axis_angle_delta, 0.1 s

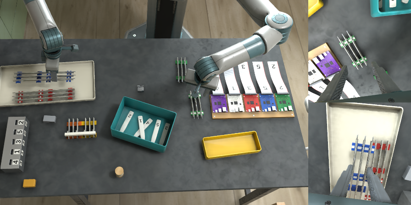R 666 -390 81, 5 -16 -99, 97 24 1, 38. L 618 233 101, -17 1 -98, -8 -100 0, 64. Base. Camera 1319 115 1349, -44 -4 -90, -20 98 6

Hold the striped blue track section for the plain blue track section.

right position: 0.0 -0.2 -1.5; rotation: -0.03 -0.11 0.99 3.2; gripper: 2.8
left position: 0.4 1.1 -2.9; rotation: 0.00 0.00 1.00 18.0
base: 0.0 0.0 0.0
